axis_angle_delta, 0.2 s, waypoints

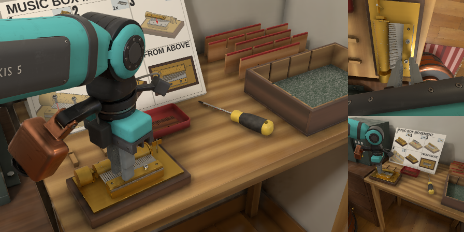R 637 112 77, 0 0 -100, -3 -100 0, 15. Camera 305 -272 524, 64 52 -56, 62 -78 -2

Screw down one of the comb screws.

position: 0.0 -0.1 -0.8; rotation: 0.18 -0.06 -0.98 1.1
